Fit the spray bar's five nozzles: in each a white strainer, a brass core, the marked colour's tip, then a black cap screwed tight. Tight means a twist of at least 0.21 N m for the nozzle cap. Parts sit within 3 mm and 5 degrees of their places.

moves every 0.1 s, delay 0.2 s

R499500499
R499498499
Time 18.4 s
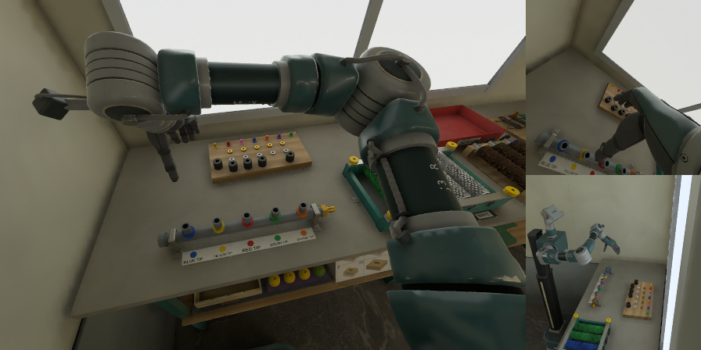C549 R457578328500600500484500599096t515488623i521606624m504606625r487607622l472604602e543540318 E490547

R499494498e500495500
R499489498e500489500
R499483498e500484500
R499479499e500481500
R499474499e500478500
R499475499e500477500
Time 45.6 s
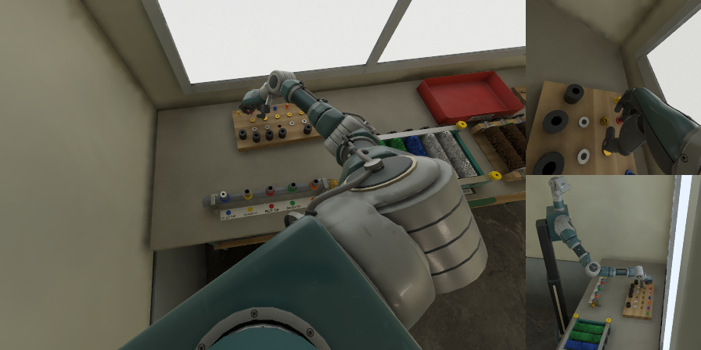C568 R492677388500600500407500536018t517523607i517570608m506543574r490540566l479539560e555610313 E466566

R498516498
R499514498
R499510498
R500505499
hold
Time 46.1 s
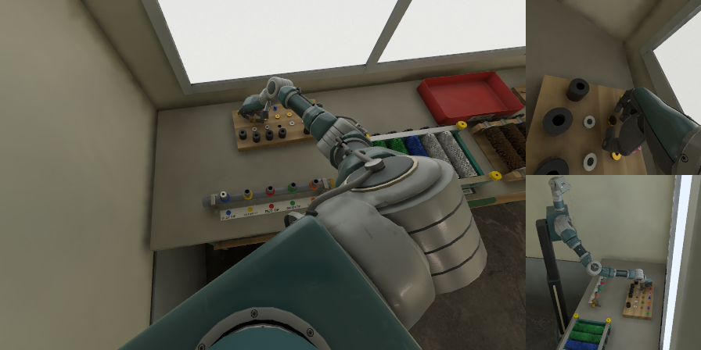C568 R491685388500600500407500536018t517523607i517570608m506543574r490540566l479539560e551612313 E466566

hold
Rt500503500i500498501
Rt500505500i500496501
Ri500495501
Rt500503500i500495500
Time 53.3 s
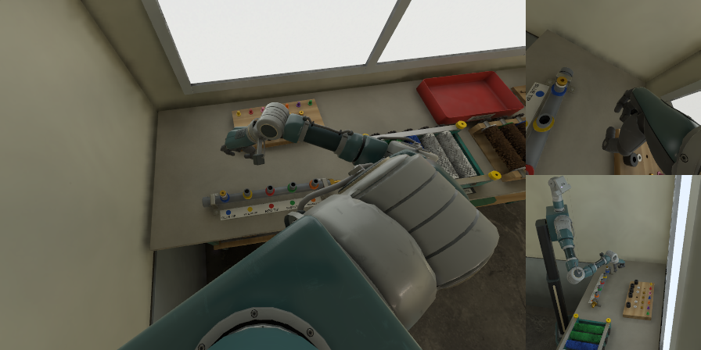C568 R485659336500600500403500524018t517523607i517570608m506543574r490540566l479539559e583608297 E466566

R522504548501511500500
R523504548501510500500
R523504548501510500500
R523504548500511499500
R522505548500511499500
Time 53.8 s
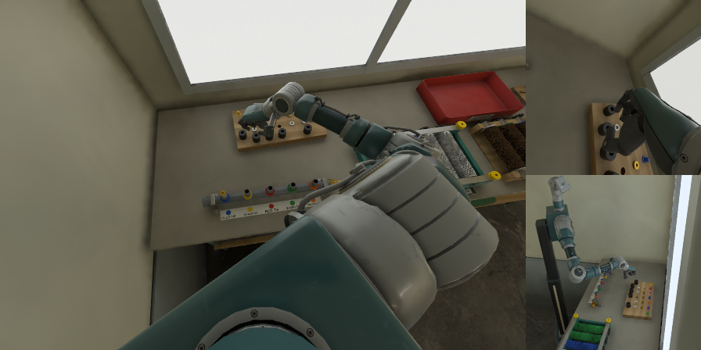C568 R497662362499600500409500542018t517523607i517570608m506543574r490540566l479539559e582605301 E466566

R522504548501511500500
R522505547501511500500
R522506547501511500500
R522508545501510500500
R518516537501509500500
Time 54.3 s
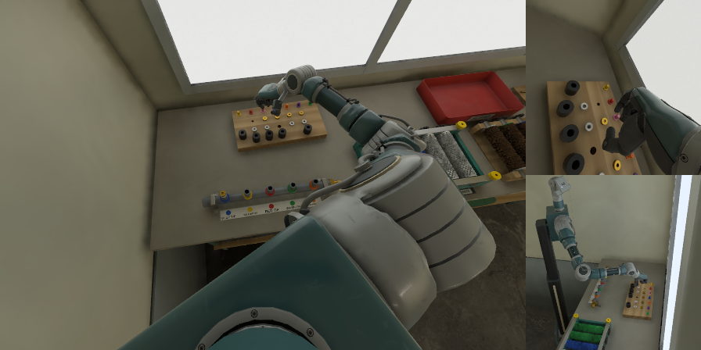C568 R510666391500600499421500561018t517523607i517570608m506543574r490540566l479539559e573605308 E466566

R513523527501507499500
R506523513
R502517503
R500510499501500500500
hold
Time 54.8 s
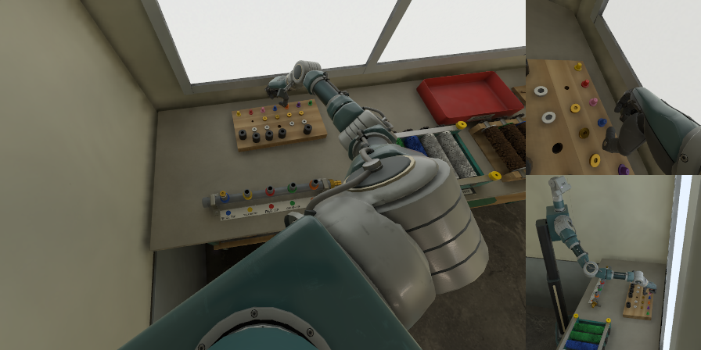C568 R517676404500600500427500569018t517523607i517570608m506543574r490540566l479539559e562606313 E466566

hold
hold
R498503498t500502500
R497508499t500503499i500497499m500500499r500500499
R497512499t500502500i500498500m500501500r500500501
R498513498t500501500i500499500r499500500
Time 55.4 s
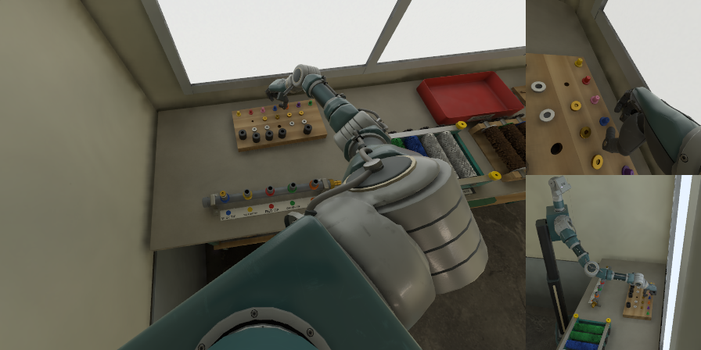C568 R516679404500600500427500569017t517525606i517569607m506543574r490540566l479539559e559607314 E466566

R499511498t500503499i500497499m500500498r500500498l500500499
R499509498t500499500i500499500m500500501r500501500l500500501
Rt500501499i500497499m500500499r500500499l500500499
Rt501500501i500500501m500500501r500500501l500500501
Rt500501500i500499500
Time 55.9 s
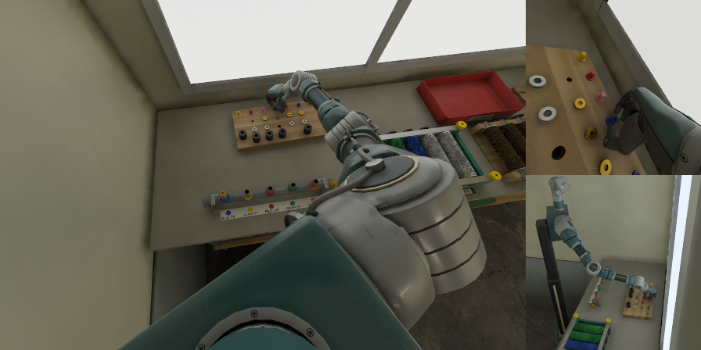C568 R515685404500600500427500569014t517527606i517566607m506544574r490540565l479539559e555608315 E466566

Ri500501501
R500499498t500502500i500498500
Rt500505500i500495500
hold
Ri500495500
Rt500502500i500495500
Ri500495500
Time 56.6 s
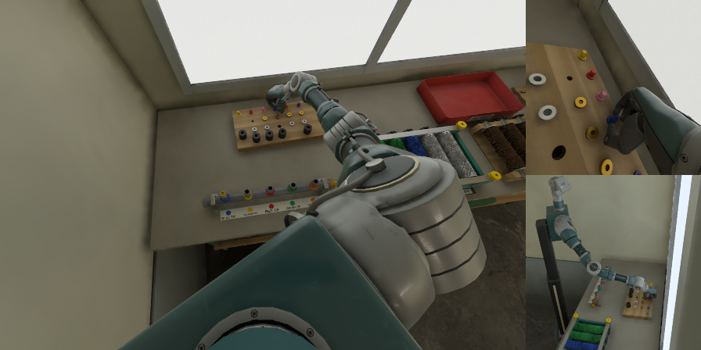C568 R516685405500600500427500569006t517532606i518561608m506543574r490540566l478539560e555608315 E466566

Rt501502500i501495500
Rt501503500i501495500
Rt500500499i500499499
Rt500502498i500497497m500500497r500500497l501500498
R500498498
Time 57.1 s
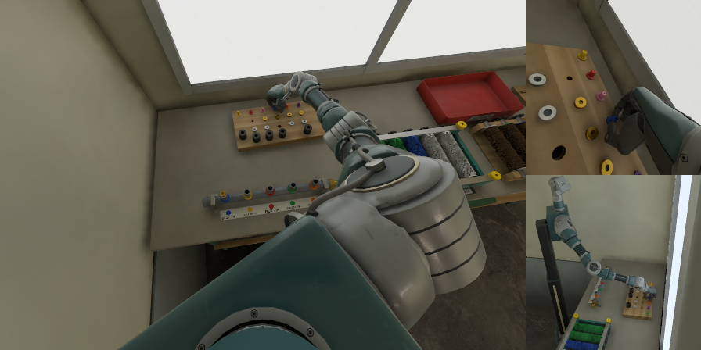C568 R515685405500600500427500569002t518533607i519557609m506543574r490540566l478539560e555608315 E466566

R500491498t501504499i501496499m500500497r500500497l501500497
R500482498t500503499m500500497r500500497l501500497
R500472497m500500497r500500497
R498465495i500496498m500500497r500500497l500500498
R494462486500498500500m500500497r500501497l500500498
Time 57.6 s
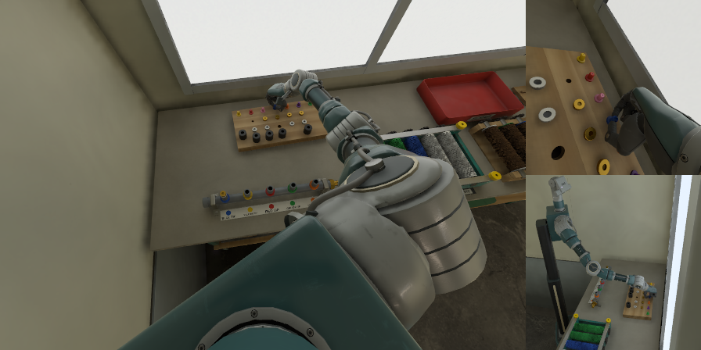C568 R516678404500600501427500569001t518534606i519557608m506544569r490540561l479539556e559607314 E466566

R488462475500495500500
R483473462500492500500m500500497l500501498
R480484454499490500500
R478492450499489500500m500501499r500501499
R477494451500489500500
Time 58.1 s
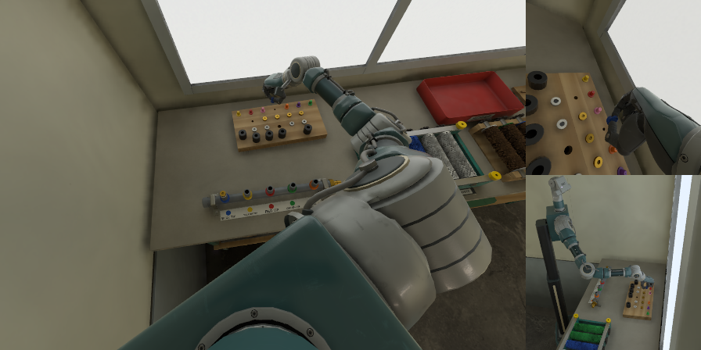C568 R509663390500600501421500561001t517534606i518557608m507544565r490541558l479540553e574605308 E466566

R477495450500489500500
R477495450499489500500
R478495450499490500500
R478495451499490500500
R478495450500489500500
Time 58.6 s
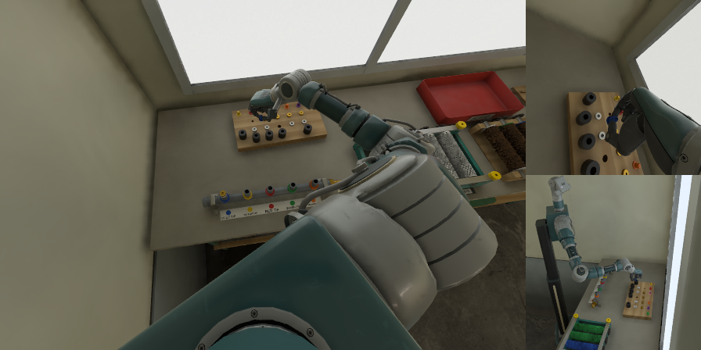C568 R497660364500600501410500544001t517534606i518557608m507545565r490542558l479540552e581605301 E466566

R478495450500489500500
R478494450499490500500
R478495450499490500500
R478495451500489501500
R478495451500489501500
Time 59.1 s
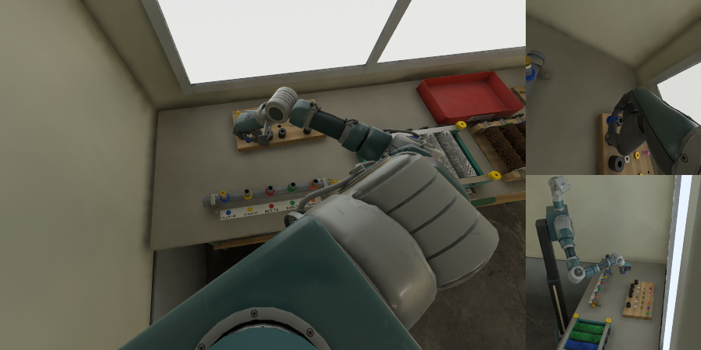C568 R487658341500600500404500528001t517534606i518557608m507545565r490542558l479540552e583607298 E466566

R478495450499490500500
R478495450499490499500
R477496450500489500500
R478498452500490500500
R483508461500492500500
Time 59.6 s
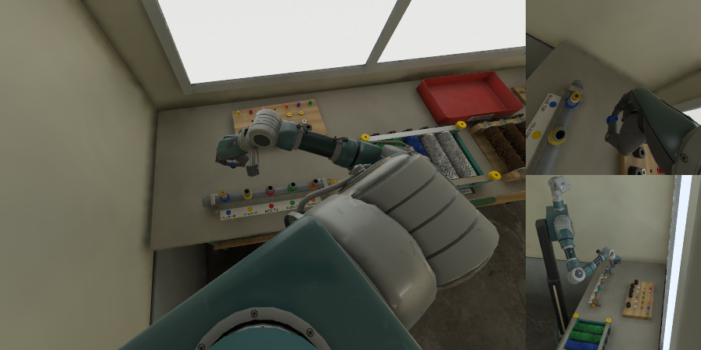C568 R475655315500600500400500509001t517534606i518557608m507545565r490542558l479540552e578614295 E466566

R488517471500494500500
R494520484499496500500
R497516494
R500509499500500500500
R500503499
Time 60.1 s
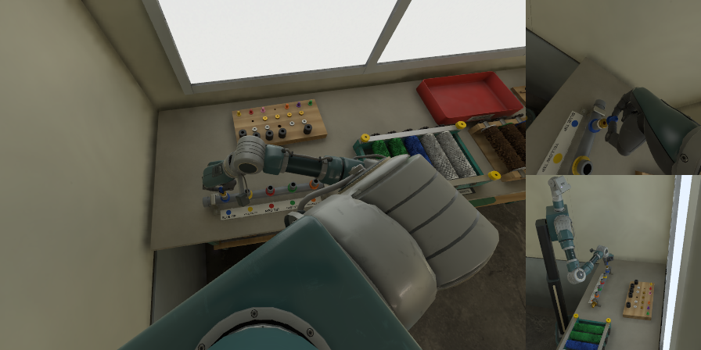C568 R468662300500600500400500497001t517534606i518557608m507545565r490542558l479540552e573619291 E466566

hold
hold
hold
R500501499500500505500
R501503500499500508500t500502499i501495497r499501499l500501500
R502504500499500506500
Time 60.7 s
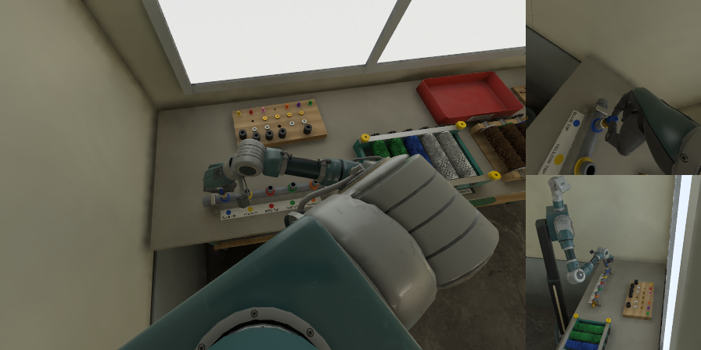C568 R468663300497600500400497498001t517534606i518557608m507545565r490542558l479540552e574619290 E466566

R500504499500500503500
R499504498
R499503498
hold
hold
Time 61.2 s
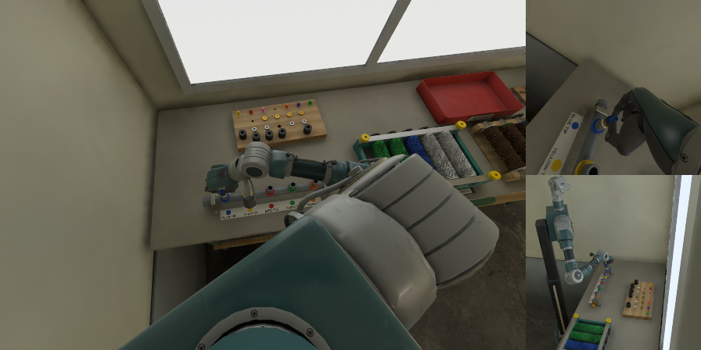C568 R468665301491600499400491498001t517534606i518556608m507545565r490542557l478541552e577618289 E466566

hold
Rt500501500i500498499
R500500498500501500500t501500500i500499500
Rt500499500i500501500
Rt500498500i500502500
R499500499t500497500
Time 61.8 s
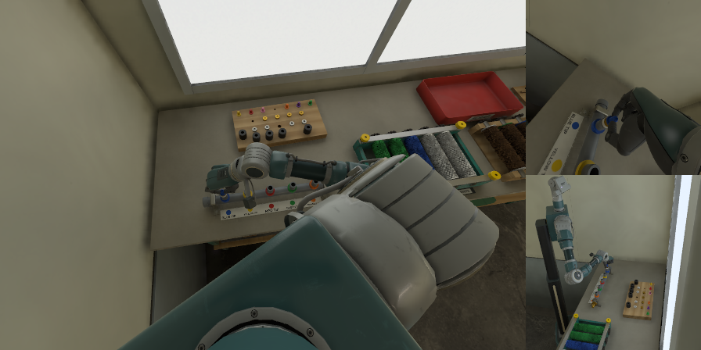C568 R468665301491600499400491499003t518534606i518557609m507545565r490542557l478541552e577618288 E466566

Rt500497500i500503500
Rt500492501i499509499m500499503r500500502l500499502
R500497498t499492500i498511499m500499506r500500504l500499504
R500491498t499495500m500500506
R501485501m500500506r500500504l500500503
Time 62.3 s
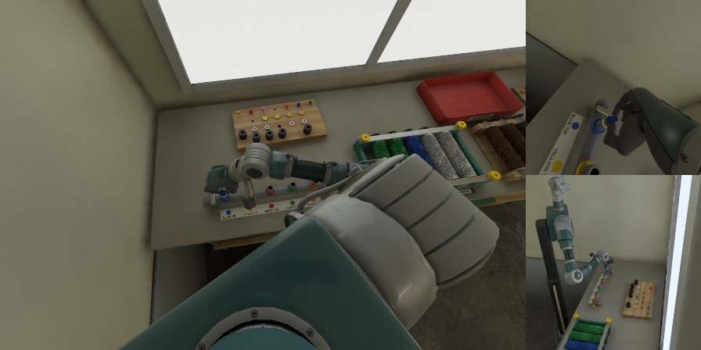C568 R468665301491600499400491499012t518527607i518564608m507544566r490542558l478541553e577618288 E466566

R505481510i500501500r500497504
R510480521500501499500r500498504l501500502
R516488534500503498500m500500501r500499503e511484514
R520497542500504498500
R522503545500504499500l500499501
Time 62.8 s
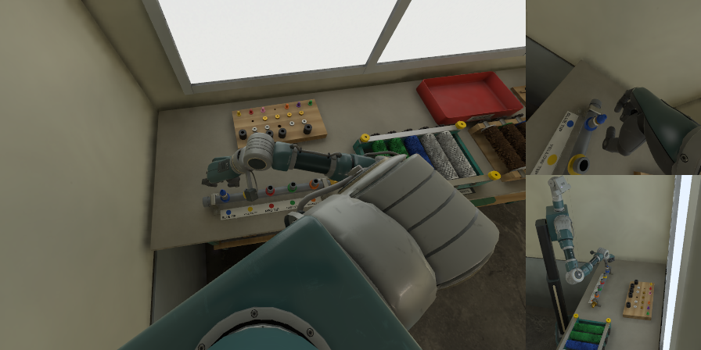C568 R473657309493600499400493501018t517524606i517570608m507544574r490540565l478540558e580613294 E466566

R522504546501505499500
R522504545501505498500
R522504545501505498500l501500501
R522504546500504499500l501500501
R523504546500504499500
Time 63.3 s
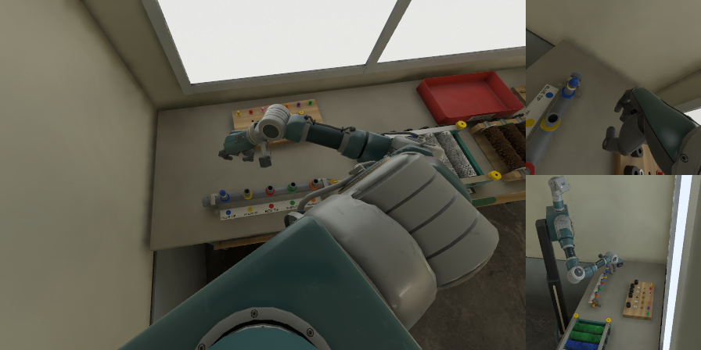C568 R483659332495600500400495508018t517524606i517570608m507544574r490540566l478539559e585604300 E466566

R523504545501505498500
R522505544501505498500
R522505545500505499500
R522505545500504499500
R522509544500504498500
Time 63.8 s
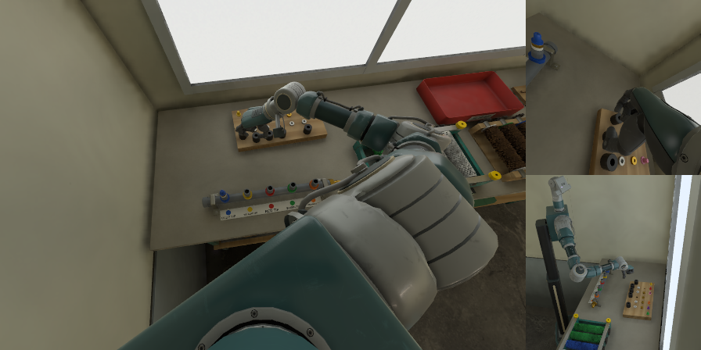C568 R497662359498600500402498517018t517524606i517570608m507544574r490541566l479539560e583601305 E466566

R520514540500504498500
R515523529501504499500
R510528518501502499500
R505525507
R501517501
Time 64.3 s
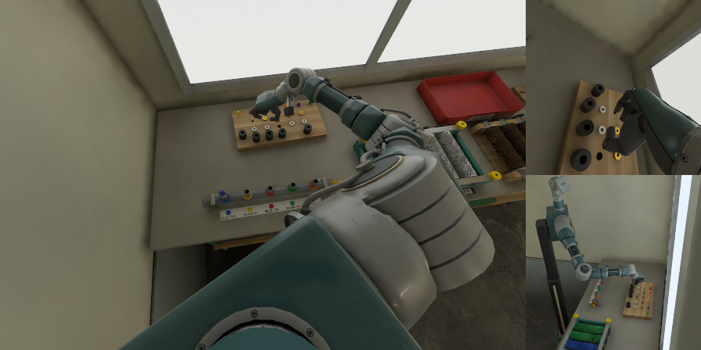C568 R506670377499600500403499523018t517524606i517570608m507544574r490541566l479539560e574604308 E466566

R500509499
hold
hold
hold
R499505499
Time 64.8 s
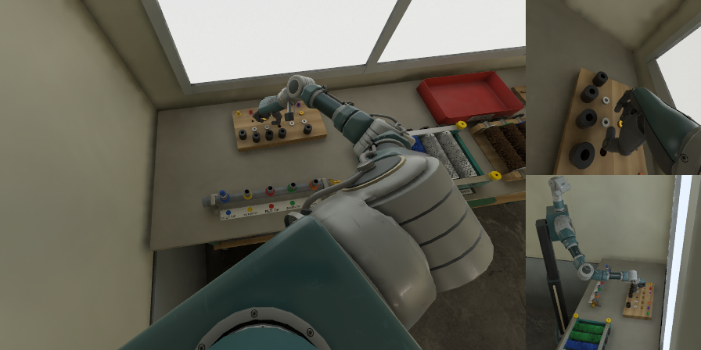C568 R507677379500600500403500523018t517524606i517570608m507544574r490541566l479539560e572606308 E466566

R499511499
R498515499
R499516499
R499515498
R500511498
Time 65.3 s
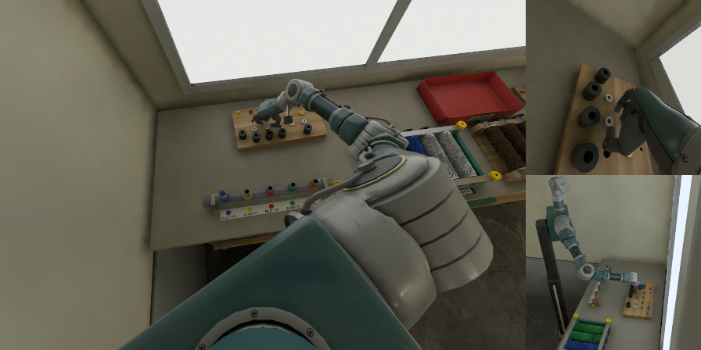C568 R506683379500600500403500523018t517524606i517570608m507544574r490541566l479539560e568609308 E466566

R500505498
R500501499
hold
hold
Rt501505500i500496501
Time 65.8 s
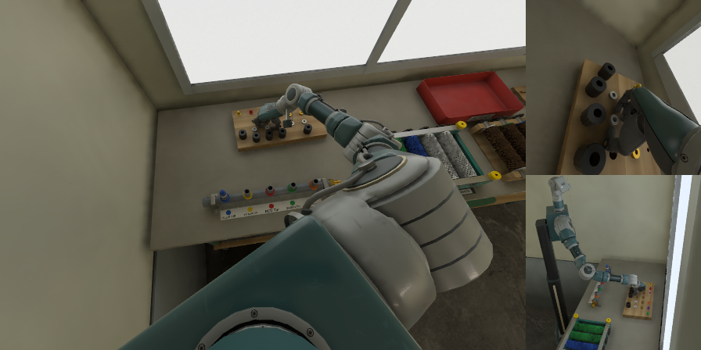C568 R506686379500600500403500523018t517524606i517570607m507544574r490541566l479539560e567610308 E466566

hold
Ri501496501
Ri500495501
Rt500501500
Rt500501500i500495500
Rt500503500i501495500
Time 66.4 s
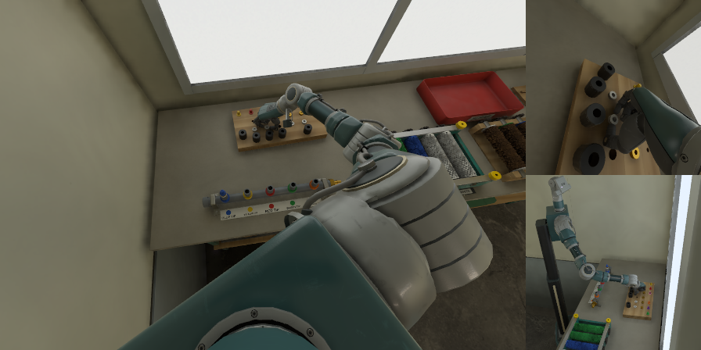C568 R506686379500600500403500523010t518529606i518563608m507544574r490541566l479539560e567610308 E466566

Rt500502500i500498500
Rt500501499l500500499
Rt500502498i500497498m500500497r500500497l500500497
R500496498
R500488498t501504499i501496499m500500497r500500497
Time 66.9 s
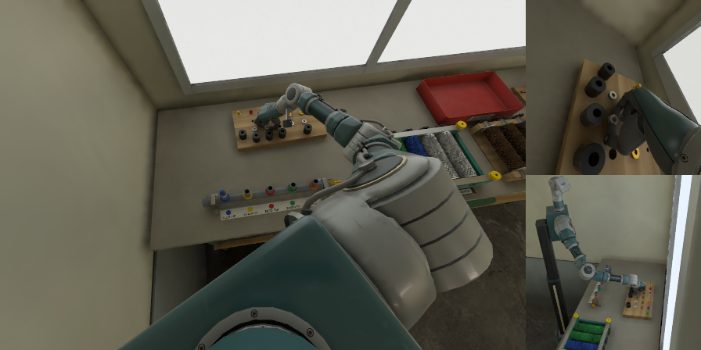C568 R506686379500600500403500523008t517530606i518562607m507544573r490540565l479539559e566610308 E466566

R500478498t500503499m500500497r500500497l501501498
R500469498m500500497l501501498
R499463497m500500497r500500497l501501498
R499459497m500500497r500500497l500500498
R497457489
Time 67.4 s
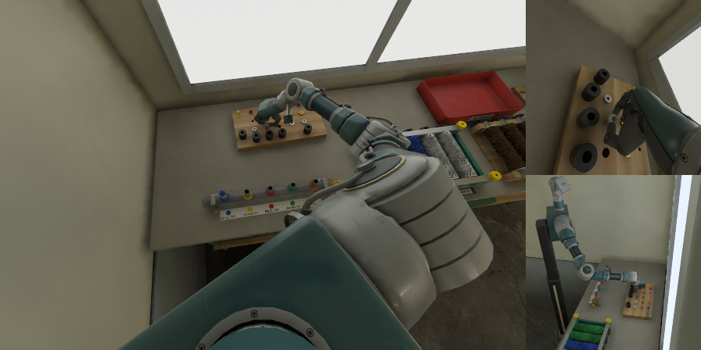C568 R506676379500600500403500523006t518531606i518562608m507544569r490540561l479540555e573605308 E466566

R494457478t500502499m500500497r500501498l500501498
R492465465
R489478453
R487489447m500501500r500501499
R486493446
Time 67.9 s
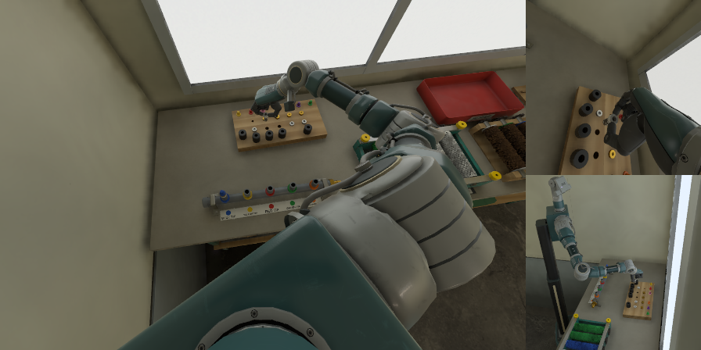C568 R503655365500600500403500523006t518532606i518562608m507544564r490541558l478541552e586596306 E466566

R486494446
R487495445
R487495445
R487495445
R487495445
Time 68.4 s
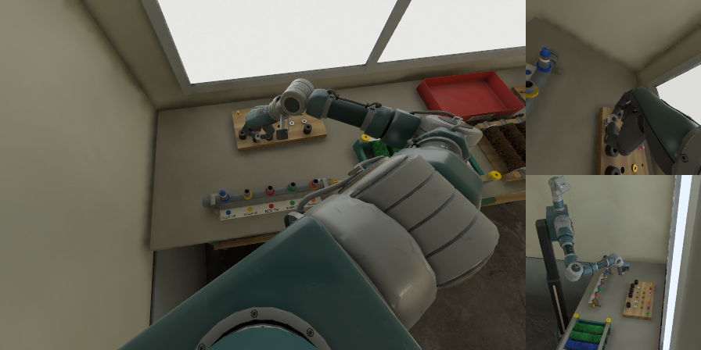C568 R497652340500600500403500524007t518532606i518562608m507545565r490542558l478541552e594593299 E466566

R487495445
R487497446
R488502448
R490511458
R494523475
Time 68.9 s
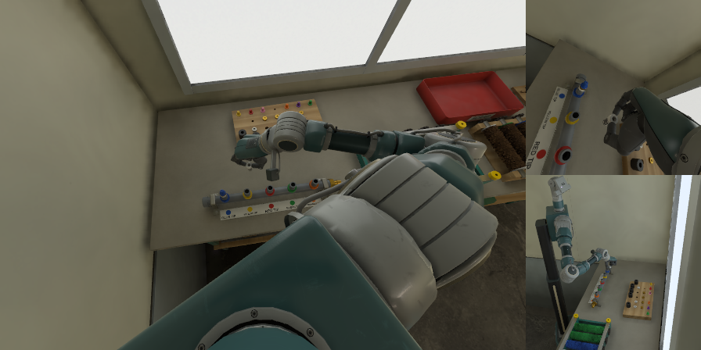C568 R490651309500600500403500524007t518532606i518562608m507545565r490542558l478541552e594600291 E466566

R497527489
R499523497
R500514499
R500506499
hold
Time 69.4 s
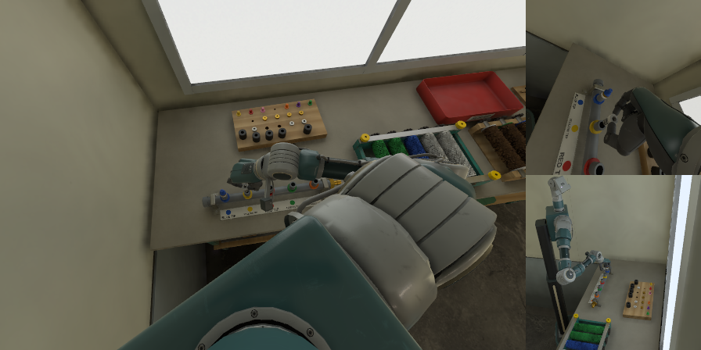C568 R488661303500600500403500524007t518532606i518562608m507545565r490542558l478541552e593607285 E466566

hold
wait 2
R499500500i501495497
hold
hold
R500500499
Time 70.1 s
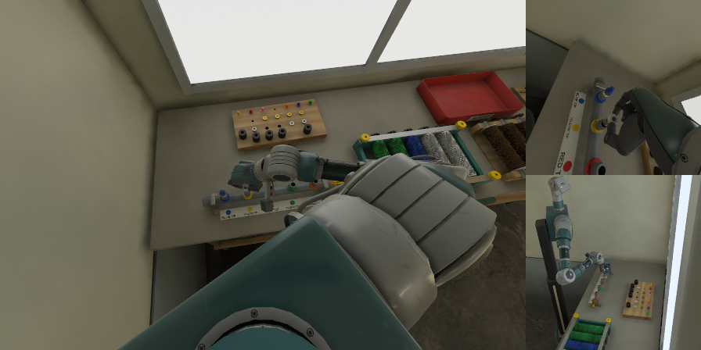C568 R488662303500600500403500524007t518531606i518562608m507545565r490542558l478541552e592607285 E466566

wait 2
R501503500501500501500
R502505500501500503500
R501505500
R500503499
R499503499
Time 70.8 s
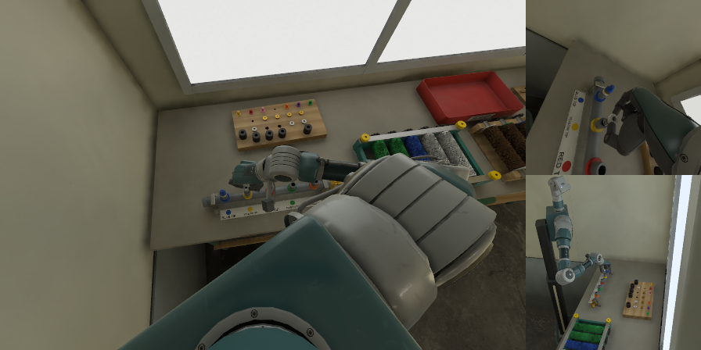C568 R489663304497600501403497524007t518531606i519562608m507545565r490542558l478541552e594606284 E466566

R499505499
R499508499
R499509499
R500510498
R500510499
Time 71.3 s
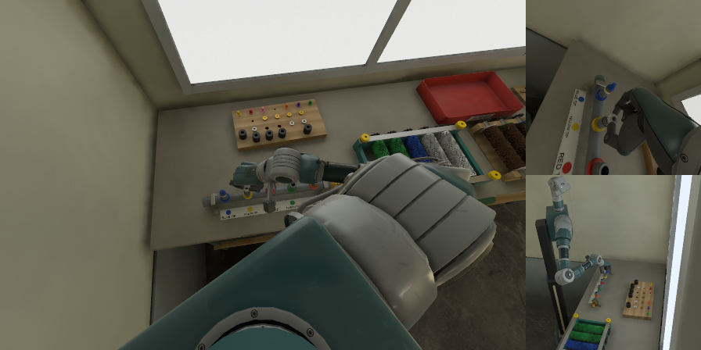C568 R489666304497600501403497524007t518531606i519562608m507545565r490542558l478541552e593607283 E466566

R500508499
R499505499
hold
hold
R500500499
